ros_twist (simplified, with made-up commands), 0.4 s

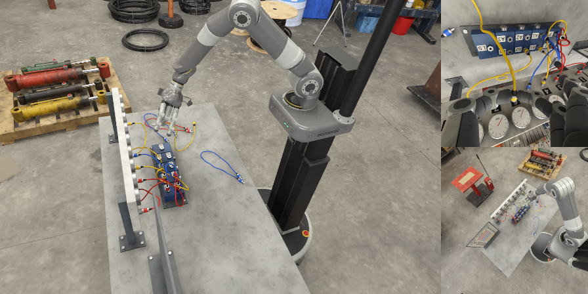R 632 -212 1084, 51 28 -81, 6 93 35, 7, tips 0 -17 159, 30 95 176, 0 14 161, -30 95 176. Base. Camera 835 868 1989, -32 -65 -69, -93 37 8

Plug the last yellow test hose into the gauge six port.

twist: {linear: {x: 0.153, y: 0.038, z: -0.149}, angular: {x: 0.00, y: 0.00, z: -0.02}}
gripper: {position: 0.000}
thumb: {thumb_x: 0.000, thumb_y: 0.000, thumb_z: 0.000}
index: {index_x: 0.000, index_y: 0.000, index_z: 0.000}
middle: {middle_x: 0.000, middle_y: 0.000, middle_z: 0.000}
ring: {ring_x: 0.000, ring_y: 0.000, ring_z: 0.000}
cmd_vel: {linear: {x: 0.000, y: 0.000}, angular: {z: 0.000}}
